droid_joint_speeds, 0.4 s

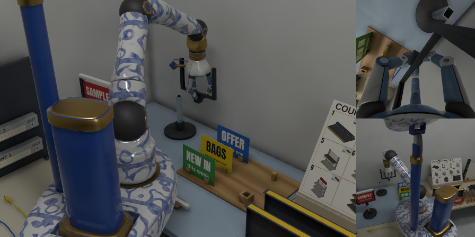R joints -19 45 -35 86 28 58 -1, 585 -32 196, -1 -1 -100, 93 -37 0, 20, tips 0 -16 144, 17 9 144, -16 9 144. Torso joints 585. Base. Camera -1015 -550 1071, 81 30 -50, 33 -94 -4

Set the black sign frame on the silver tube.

[-0.15, 0.24, 0.08, -0.55, -0.01, 0.26, 0.40, 0.84, 0.000, 0.000, 0.000, -0.002, 0.002, 0.000, 0.000, 0.000, 0.000, 0.000, 0.000, 0.000, 0.000]
